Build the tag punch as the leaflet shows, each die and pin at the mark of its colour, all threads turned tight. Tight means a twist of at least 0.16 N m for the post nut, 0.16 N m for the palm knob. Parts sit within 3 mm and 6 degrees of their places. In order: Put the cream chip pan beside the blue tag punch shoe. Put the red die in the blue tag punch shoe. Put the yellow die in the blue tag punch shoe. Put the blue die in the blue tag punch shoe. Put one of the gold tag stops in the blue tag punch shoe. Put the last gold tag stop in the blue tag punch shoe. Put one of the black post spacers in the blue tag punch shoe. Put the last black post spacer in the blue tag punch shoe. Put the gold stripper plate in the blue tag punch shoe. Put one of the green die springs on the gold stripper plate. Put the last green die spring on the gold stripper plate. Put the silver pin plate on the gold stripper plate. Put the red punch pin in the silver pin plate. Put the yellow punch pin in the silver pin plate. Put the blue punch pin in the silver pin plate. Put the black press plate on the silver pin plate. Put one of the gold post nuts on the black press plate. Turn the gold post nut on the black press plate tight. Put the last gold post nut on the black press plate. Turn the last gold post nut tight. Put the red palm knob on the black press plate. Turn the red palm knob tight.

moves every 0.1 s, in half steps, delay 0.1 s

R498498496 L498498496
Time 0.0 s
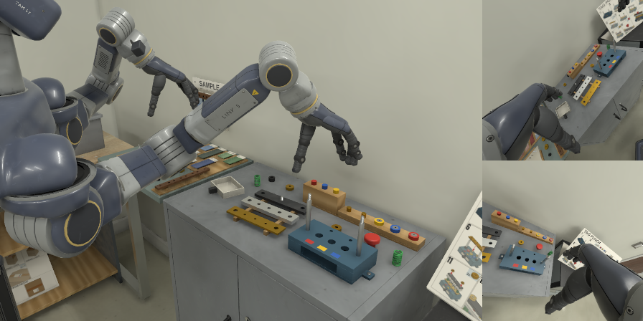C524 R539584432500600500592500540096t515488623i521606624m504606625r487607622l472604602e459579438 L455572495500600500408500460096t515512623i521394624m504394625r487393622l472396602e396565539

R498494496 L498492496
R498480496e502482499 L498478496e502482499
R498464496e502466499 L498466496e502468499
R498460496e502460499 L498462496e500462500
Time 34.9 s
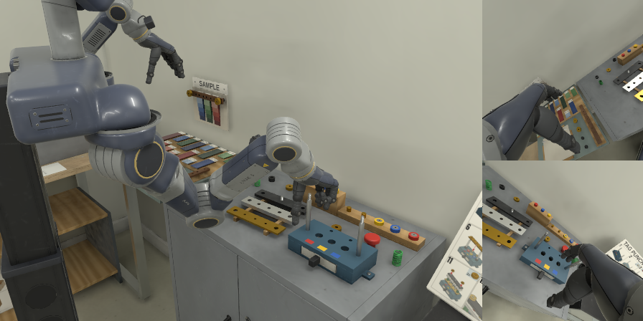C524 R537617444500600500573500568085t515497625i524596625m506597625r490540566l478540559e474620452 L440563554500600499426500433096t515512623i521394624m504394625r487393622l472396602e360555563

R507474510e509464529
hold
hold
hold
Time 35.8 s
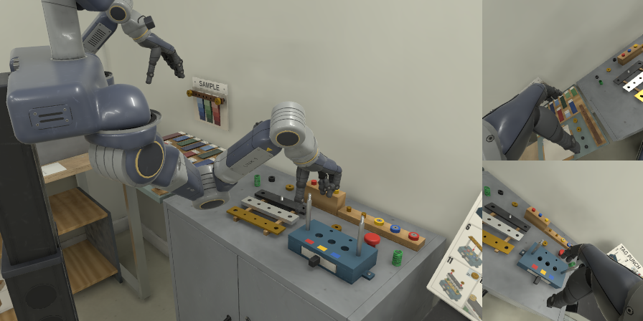C524 R538612446500600500573500568085t515497625i524596625m506597625r490540566l478540559e477611459 L440563554500600499426500432096t515512623i521394624m504394625r487393622l472396602e361556563

Le533520519
hold
hold
hold
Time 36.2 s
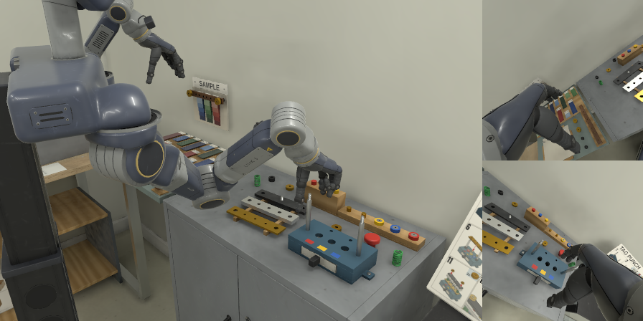C524 R538612446500600500573500568085t515497625i524596625m506597625r490540566l478540559e477611459 L440563554500600499426499433096t515512623i521394624m504394625r487393622l472396602e366560566

hold
hold
B500500502
B500500513
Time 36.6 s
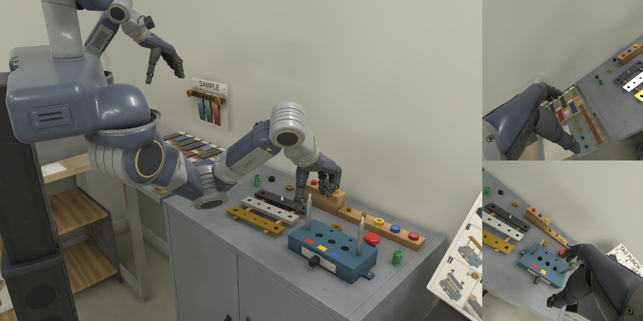C524 R538612446500600500573500568085t515497625i524596625m506597625r490540566l478540559e477611459 L440563554500600499426499432096t515512623i521394624m504394625r487393622l472396602e366560566

B501501531
B501501547
B501501556
B501501557
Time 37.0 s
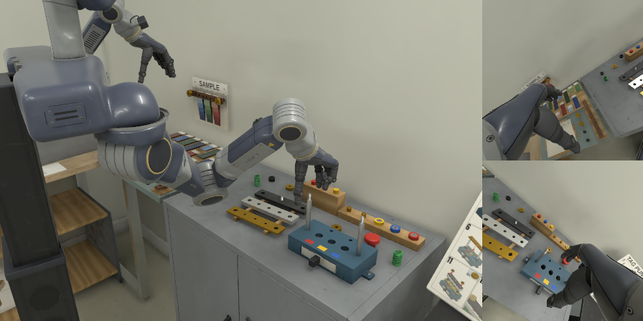C524 R538613457500600500567500574085t515497625i524596625m506597625r490540566l478540559e475611466 L431563557500600499432499426096t515512623i521394624m504394625r487393622l472396602e356560563

B501501551
B500501538
B500500520
hold
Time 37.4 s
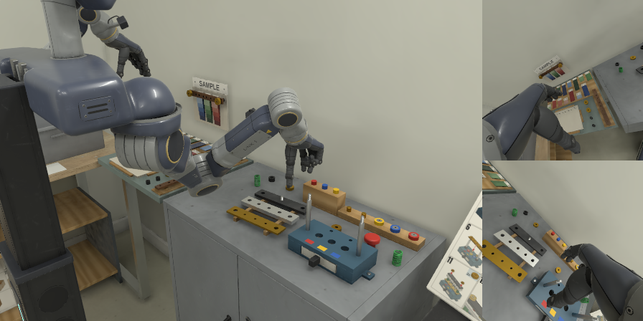C524 R534612479500600500555500584085t515497625i524596625m506597625r490540566l478540559e471611477 L413564560500600499445499417096t515512623i521394624m504394625r487393622l472396602e338560554

hold
hold
hold
hold
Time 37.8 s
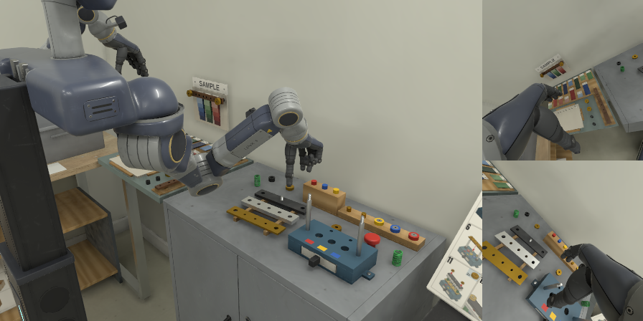C524 R534613479500600500554500584085t515497625i524596625m506597625r490540566l478540559e471611477 L412563560500600499445499416096t515512623i521394624m504394625r487393622l472396602e337560554

hold
hold
hold
R521498493500504500500t500503500i500494500m500495500
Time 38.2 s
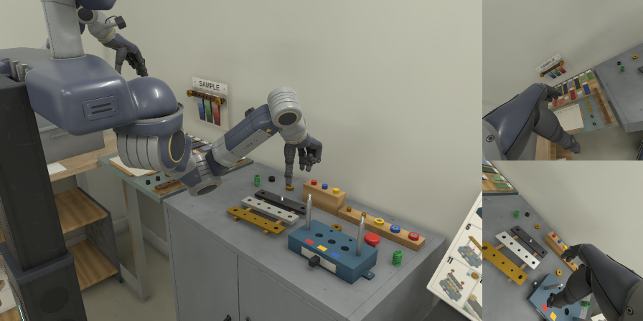C524 R534612479500600500554500584085t515497625i524596625m506597625r490540566l478540559e471611477 L412563560500600499445499416096t515512623i521394624m504394625r487393622l472396602e337560553

R544500493500508500500t500510500i500487500m500488500
R565510490500512500500i500487500m500488500
R582522488502514499500t500509499i500487500m500488500
R591530488502518499500t500509499i500488500m500488500
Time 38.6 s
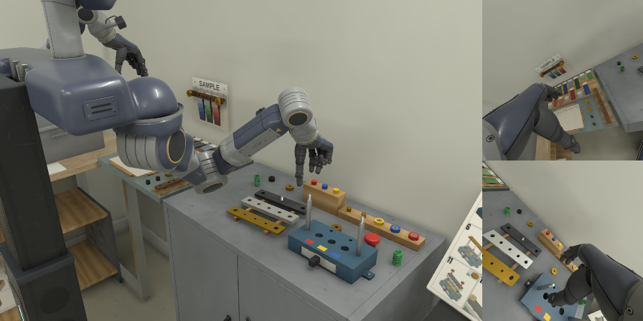C524 R543613478500600499559501581067t515504625i524585625m506587625r490540566l478540559e476609477 L412563560500600499445500416096t515512623i521394624m504394625r487393622l472396602e337560553

R595534488500520500500t500510500i500495500m500490500
R595536486500518500500t500511500i500495500m500495500e540488490
R595536486501518497500t500503500m500498499e540486490
R595536488501520497500t501512498i499491499m500493498r500501498l501500499e542486485
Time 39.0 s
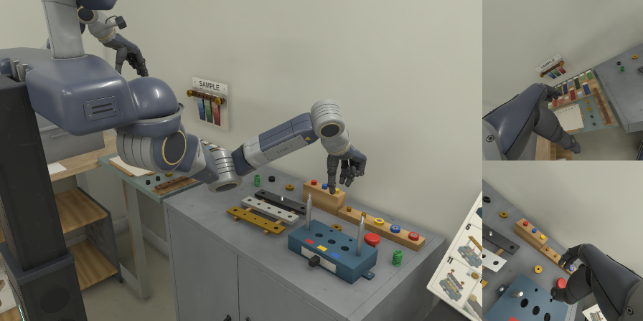C524 R563621476499600499569501572045t515515625i524576625m506575625r490540566l478540559e486607474 L412563560500600499445500416096t515512623i521394624m504394625r487393622l472396602e337560553

R595536488501520497500t500499500i500499500m500499500r500501500l501500501e546486480
R595536488501520497500t501513498i499494499m500494499r500500499l501500499e549484477
R595538488501520497500t499498501i501504501m500503501r500500501l500500501e551482473
R595536488501520497500e554476469
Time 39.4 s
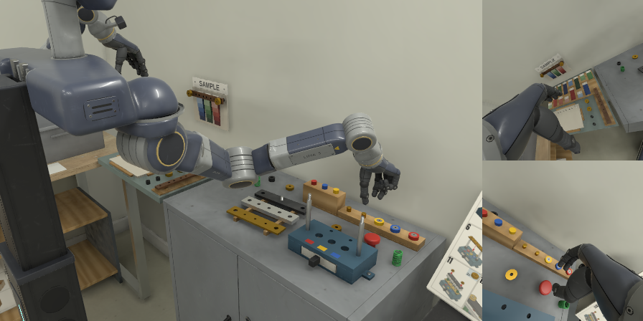C524 R585629474499600500579501562035t515521624i523571625m506572625r490541566l479540559e497603470 L412563560500600499445500416096t515512623i521394624m504394625r487393622l472396602e337560553

R593538487501518497500
R580534489501516497500t500497500
R565532490501514497500
R545528495501510497500
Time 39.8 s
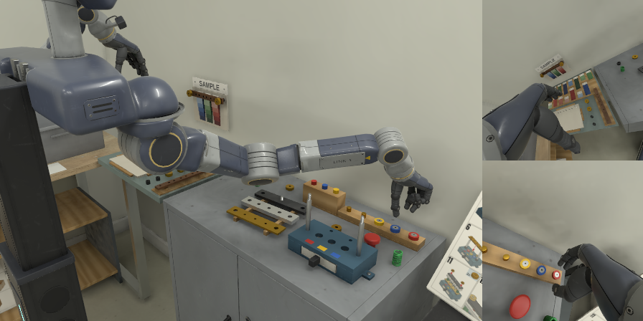C524 R605637472499600500586501550038t515520624i524574626m506574625r490541566l479540560e509598462 L412563560500600499445500416096t515512623i521394624m504394625r487393622l472396602e337560553

R525520496
R510510497499502498500
hold
hold
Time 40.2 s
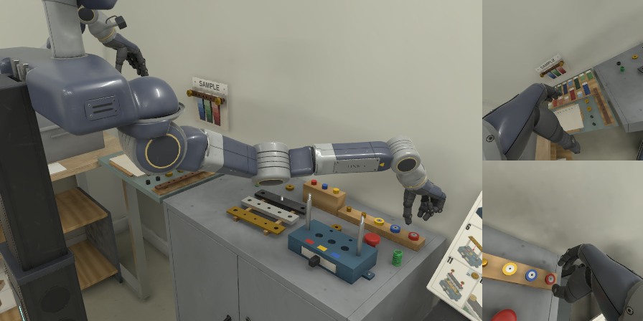C524 R612642471499600500589501546039t515520624i524574626m506574625r490541566l479540560e514596457 L412563560500600499445500416096t515512623i521394624m504394625r487393622l472396602e337560553

R497500499
hold
hold
hold
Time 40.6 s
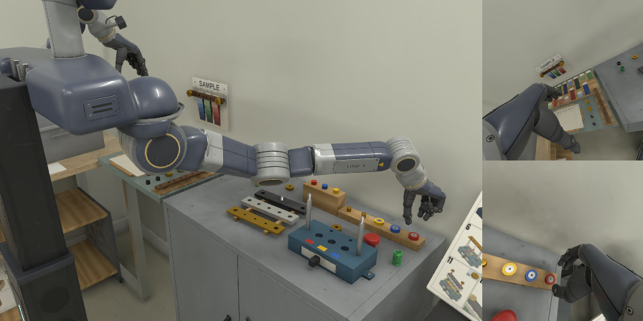C524 R612642472500600500589500546039t515520624i524574626m506574625r490541566l479540560e513596457 L412563560500600499445500416096t515512623i521394624m504394625r487393622l472396602e337560553

R499506498
R499514498
R498524496
R498528496
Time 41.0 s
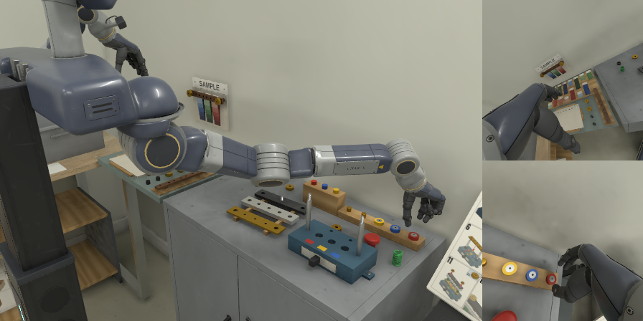C524 R612645472500600500589500546039t515520624i524574626m506574625r490541566l479540560e513596457 L412563560500600499445500416096t515512623i521394624m504394625r487393622l472396602e337560553

R499532498
R499532498
R498526496
R498520496
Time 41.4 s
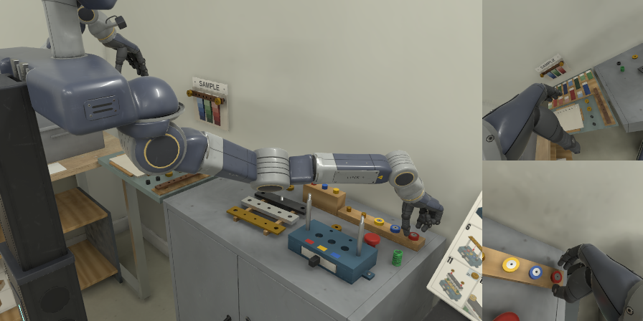C524 R612652472499600500589501546039t515520624i524574626m506574625r490541566l479540560e513599455 L412563560500600499445500416096t515512623i521394624m504394625r487393622l472396602e337560553

R499514498
R497508499
hold
R499498498
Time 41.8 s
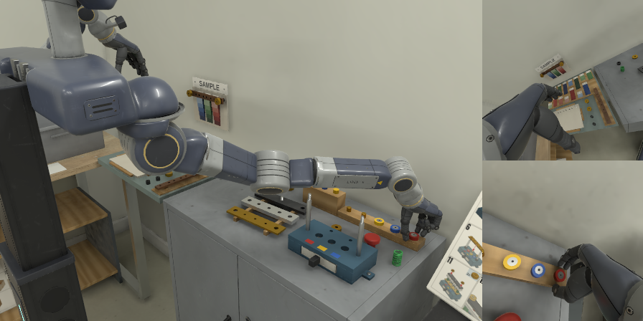C524 R612655471500600500589500546039t515520624i524574626m506574625r490541566l479540560e513600454 L412563560500600499445500416096t515512623i521394624m504394625r487393622l472396602e337560553

hold
Rt500505500i500494499m500495500
Ri500494500
Rt500505500i500494500
Rt500504500i500495500m500495500
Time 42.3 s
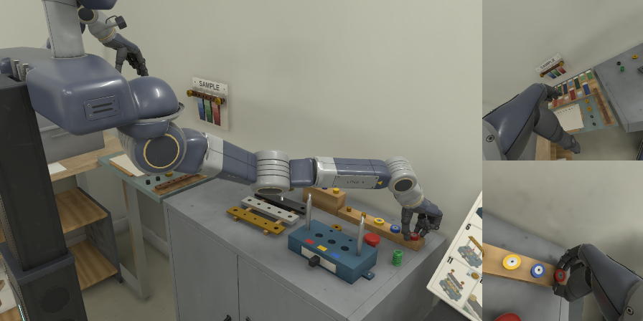C524 R612655471500600500589500546031t515524624i524569625m506569625r490541566l479540560e513600454 L412563560500600499445500416096t515512623i521394624m504394625r487393622l472396602e337560553

Rt500504500i500494500m500495500
Ri500494500
Rt500504500i500495500m500495500
Rt500501500i499499500m500499500
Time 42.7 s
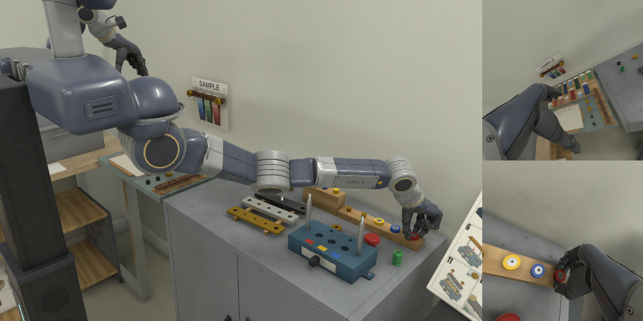C524 R612655471500600500589500546023t515527624i524563626m506565625r490541566l479540560e513600454 L412563560500600499445500416096t515512623i521394624m504394625r487393622l472396602e337560553

Rt500506499i499497499m500498499r500500499l500500499
Rt501512497i499495498m500496498r500500497l500500497
Rt501515496i499493498m500494498l501500497
Rm500494498r500500497
Rt501514496i499492497m500493497r500500497l501501498
Rl500500498
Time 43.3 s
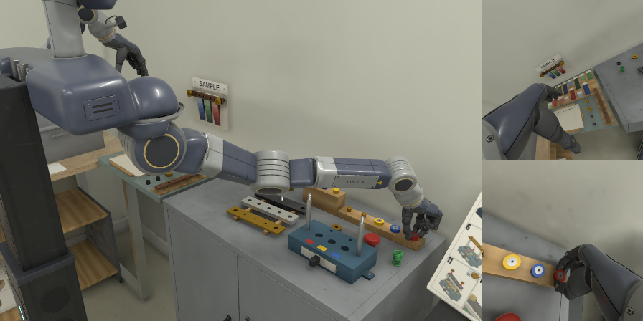C524 R612655471500600500589500546020t515528624i524562626m506564625r490540563l479540557e513600454 L412563560500600499445500416096t515512623i521394624m504394625r487393622l472396602e337560553

Rr500500497l500500498
Ri498493498r500500497l500500498
hold
Rr500501497l500501498
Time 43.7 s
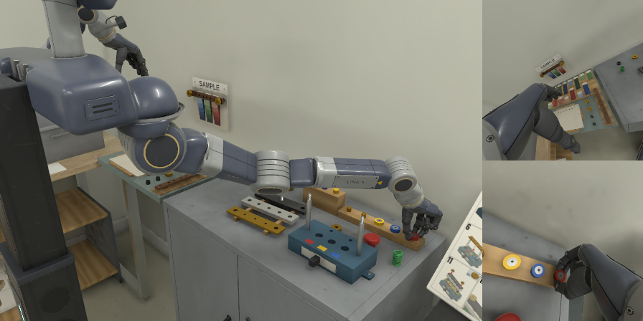C524 R612655471500600500589500546019t515528624i525561625m506564625r490540560l479540555e513600454 L412563560500600499445500416096t515512623i521394624m504394625r487393622l472396602e337560553

hold
hold
Rr500501499l500501498
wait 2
R496484497r499501499
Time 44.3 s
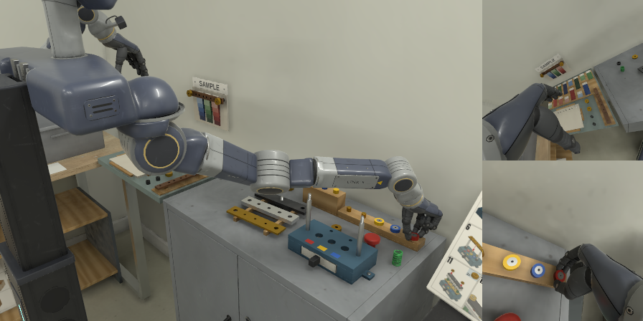C524 R612655471500600500589500546020t515528624i524562625m506564625r490542557l478542551e513600454 L412563560500600499445500416096t515512623i521394624m504394625r487393622l472396602e337560553

R495470498
R488454499
R476442497e483494532
R450444495
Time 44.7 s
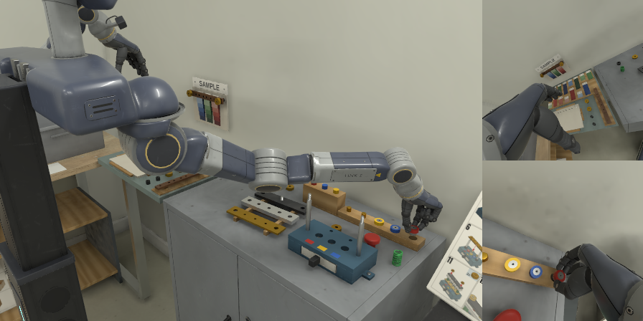C524 R611647471500600500589500546020t515528624i524562625m506564625r489543556l478542551e512599456 L412563560500600499445500416096t515512623i521394624m504394625r487393622l472396602e337560553

R423456495
R409472494500500500500
R403488492
R401498493
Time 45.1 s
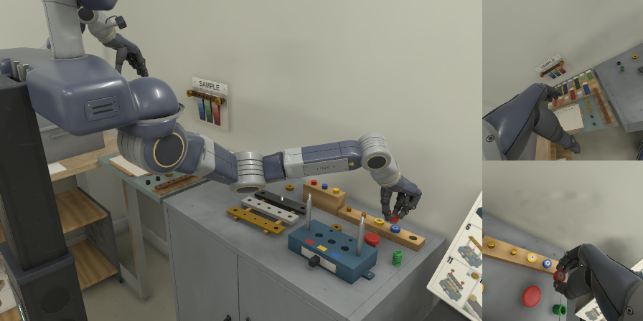C524 R594639471501600500589499546020t515528624i524562625m506564625r489543556l478542551e500605466 L412563560500600499445499416096t515512623i521394624m504394625r487393622l472396602e337560553

R401500493e426538519
R401502493e425534512
R401502493e424536502
R402502491e424538493
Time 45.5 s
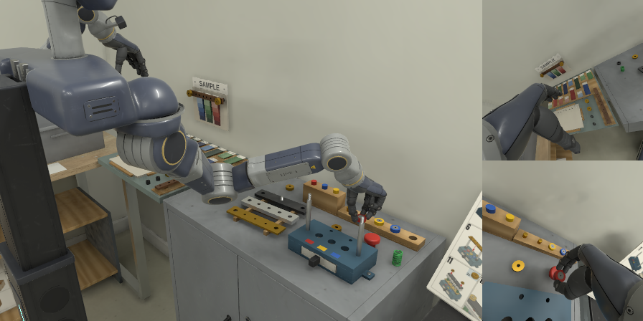C524 R575639470501600500589499546020t515528624i524562625m506564625r489543556l478542551e482614470 L412563560500600499445499416096t515512623i521394624m504394625r487393622l472396602e337560553

R405506491e425538486
R415510493e431536480
R431514493e440530477
R454518495
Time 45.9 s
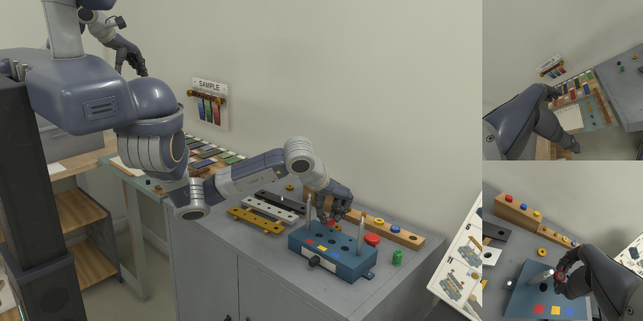C524 R554640469501600500589499546020t515528624i524562625m506564625r489543556l478542551e465623467 L412564560500600499445499416096t515512623i521394624m504394625r487393622l472396602e337560553

R473520496
R489512497
R498504496
hold
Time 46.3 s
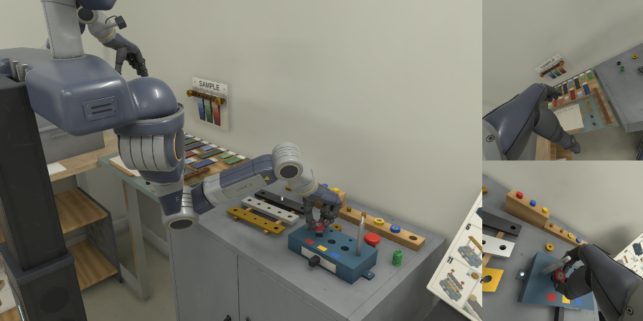C524 R547643468501600500589499546020t515528624i524562625m506564625r489543556l478542551e458627463 L412563560500600499445499416096t515512623i521394624m504394625r487393622l472396602e337560554

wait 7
R500500496
hold
hold
R499500498
hold
R501504497
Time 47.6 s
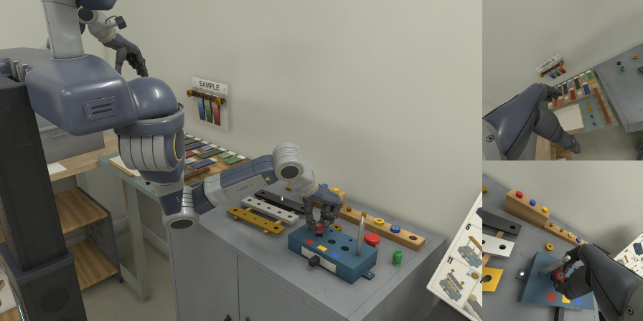C524 R547643468500600500589500546020t515528624i524562625m506564625r489543556l478542551e458627463 L412563560500600499445500416096t515512623i521394624m504394625r487393622l472396602e337560553

R503508496
R502510495
R502510495
R501510497
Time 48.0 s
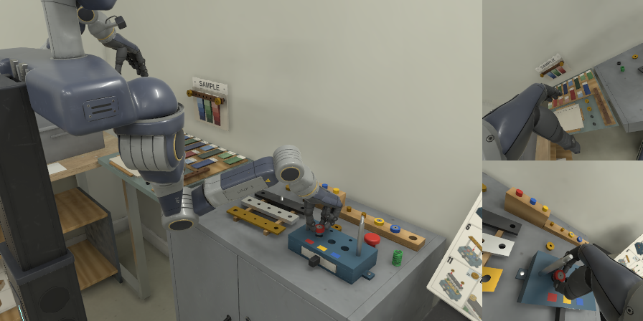C524 R548645468500600500589500546020t515528624i524562625m506564625r489543556l478542551e458628462 L412563560500600499445500416096t515512623i521394624m504394625r487393622l472396602e337560553

R499508498
R499508498
R501510497
R500510496
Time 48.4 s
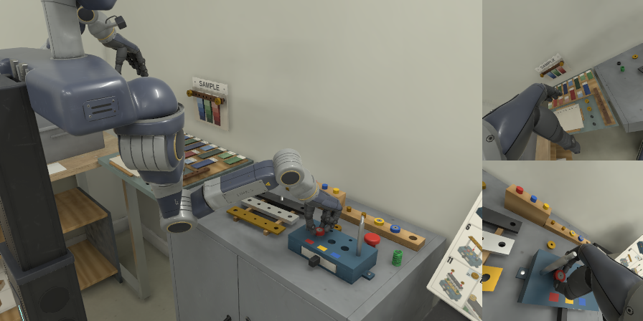C524 R548647468500600500589500546020t515528624i524562625m506564625r489543556l478542551e457628461 L412563560500600499445500416096t515512623i521394624m504394625r487393622l472396602e337560553

R498508496
hold
R499502498
hold
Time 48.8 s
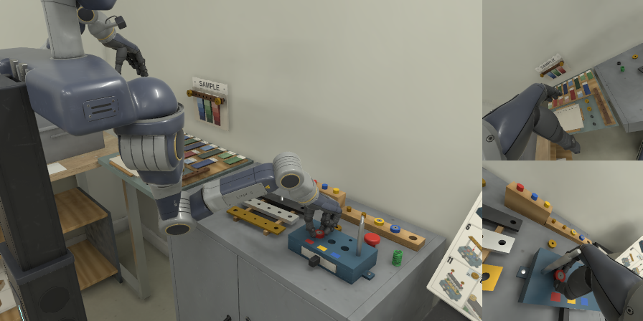C524 R548649468500600500589500546020t515528624i524562625m506564625r489543556l478542551e456629460 L412563560500600499445500416096t515512623i521394624m504394625r487393622l472396602e337560553

hold
R501502497t501509498i500495499m500495499
Rt500502500i500499500m500499500
Rt500499500i500501500m500501500
Rt500498500i499503500m500502500
R501502497501500502500t500497500i500504500m500504500
Rt500494500i500507500m500506500r500500501l500500501
R498502496t500494500i500509500r500500503l500499504
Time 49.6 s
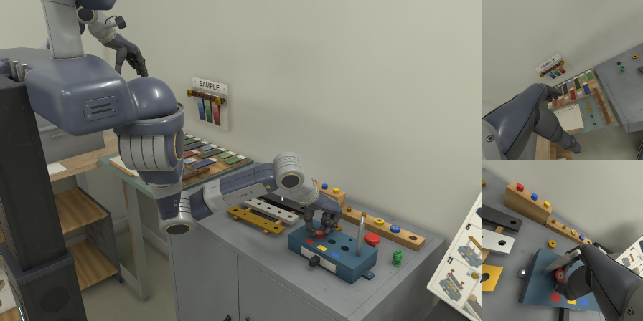C524 R548649468500600500589500546024t515526624i524564625m506566625r489543556l478542551e457629460 L412564560500600499445500416096t515512623i521394624m504394625r487393622l472396602e337560554

R498502496t500494500i500509500m500504500r500499503l501497504
Rt500495500m500503500r500498506l500499504
Ri500504500r500499504l500500502
Rt500499500i500503500r500499505l501499505
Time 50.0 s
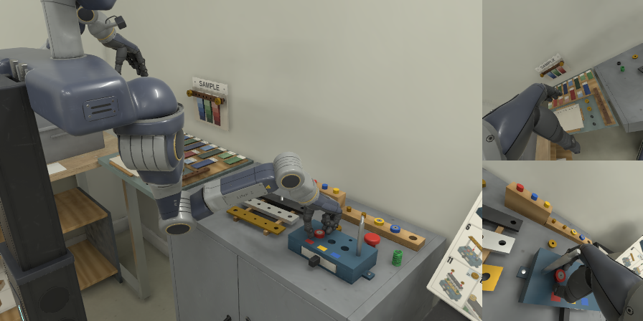C524 R548649468500600500589500546037t515521624i524573625m506571625r490541560l478540555e457629460 L412563560500600499445500416096t515512623i521394624m504394625r487393622l472396602e337560554

Rt501504500i500499500m500499500r500500504l501499504
Rt501511499i499495500m500496499r500500501l501500501
Rt501516497i499492499m500493498r500500497l501501497
Rt501514497r500500497l501501497
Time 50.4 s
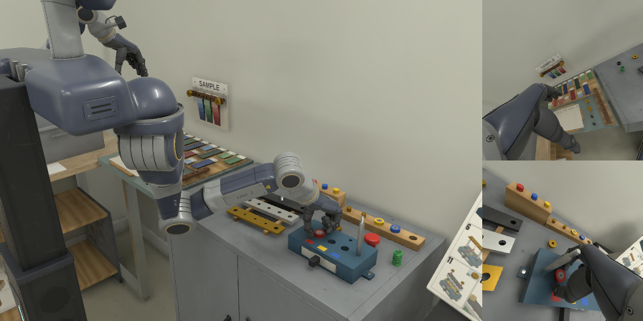C524 R548649468500600500589500546035t515522624i524573625m506571625r490541565l478539559e457629460 L412563560500600499445500416096t515512623i521394624m504394625r487393622l472396602e337560554

Rt499494501i501501500m500503501r500500502l500500502e497494508
Rt499491502i501504501m500505502r500499503l500499503e495478530
R502500499t499490502m500505502r500500502e494464548
Rt500492502m500502501r500500501e494458553
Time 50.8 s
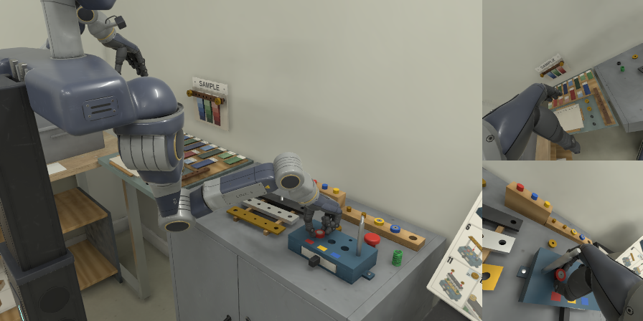C524 R548649468500600500589500546029t515526624i524570625m506570625r490540565l478539558e456627463 L412563560500600499445500416096t515512623i521394624m504394625r487393622l472396602e337560554

Rt500493501e496454552
Re498450551
Ri500499500e498452544
Rt502495500e500470525
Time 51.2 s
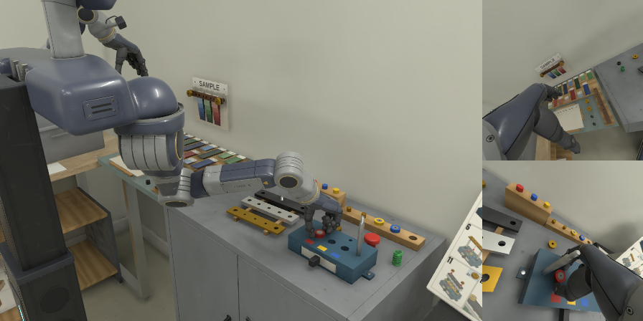C524 R548649468500600500589500546035t514522625i524572625m506572625r490540566l478539559e456616474 L412564560500600499445500416096t515512623i521394624m504394625r487393622l472396602e337560553

hold
Rt502498500m500499500
hold
Rt500501500
R500500496t500502500
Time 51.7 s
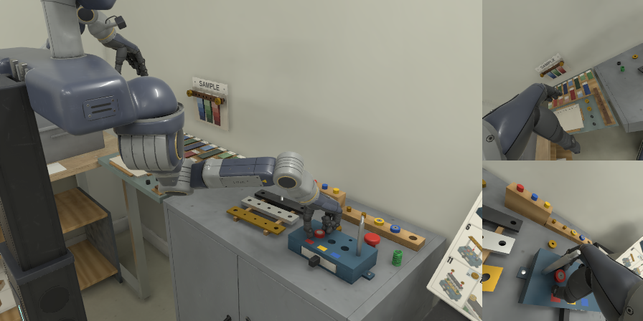C524 R548649468500600500589500546039t515518625i524571625m506572625r490540566l479539559e456613478 L412563560500600499445500416096t515512623i521394624m504394625r487393622l472396602e337560553

R500482496t500503500
R504460498t500501500i500503500m500502500
R522444507
R542438516e552460525
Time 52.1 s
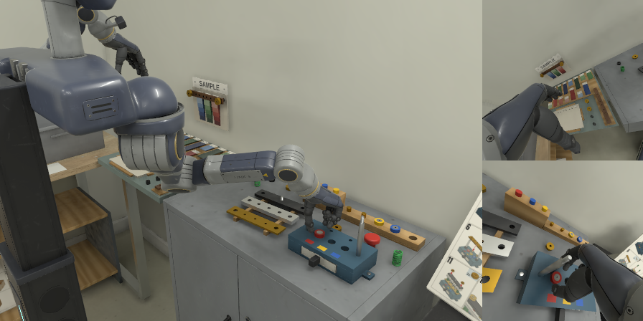C524 R549643468500600500589500546037t516520625i524572625m506572625r490540566l479539559e457611479 L412563560500600499445500416096t515512623i521394624m504394625r487393622l472396602e337560553

R563452525m500501500e561456522
R579470533e567462512
R587484536e567470503
R589494536e566472497
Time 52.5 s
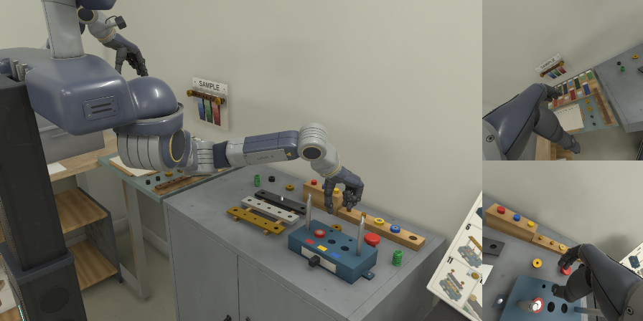C524 R564634475499600500589501546039t515520625i524574625m506574625r490540566l479539559e470602483 L412564560500600499445500416096t515512623i521394624m504394625r487393622l472396602e337560553

R588500537e565474490
R585506537501500497500e562478485
R582520536e561482479
R577536534e558490474
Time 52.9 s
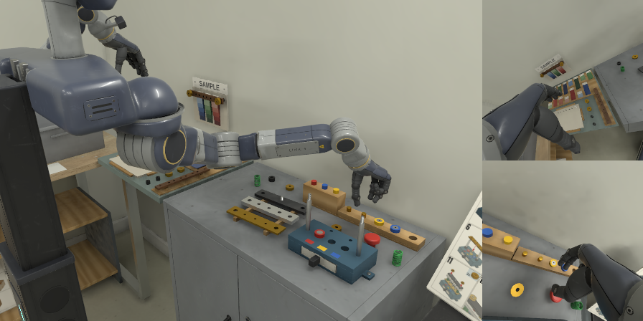C524 R583635484499600500589501546039t515520625i524574625m506574625r490540566l479539559e486596481 L412563560500600499445500416096t515512623i521394624m504394625r487393622l472396602e337560553

R556548525
R534554514
R517546507
R504534503
